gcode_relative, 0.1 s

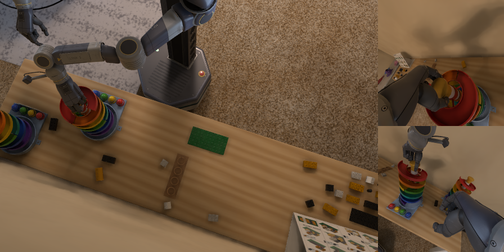R 430 -335 1090, 2 27 -96, 97 23 8, 23, tips 15 21 124, 15 73 125, 6 44 74, -10 40 66, -22 39 60. L 593 -73 1058, 0 1 -100, -55 -84 0, 36, tips 15 -20 124, 24 -71 126, 6 -70 125, -10 -41 66, -21 -39 60. Base. Camera 674 507 2250, -19 -11 -98, -49 87 0

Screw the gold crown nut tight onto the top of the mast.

T1 G91 G1 X0.0 Y0.0 Z0.0 A0.0 B0.0 C0.0 S22.5
T2 G91 G1 X0.0 Y0.0 Z0.0 A-0.2 B-0.1 C-3.6 S21.1
T2 M100 (thumb) 0.0 -2.9 -0.4
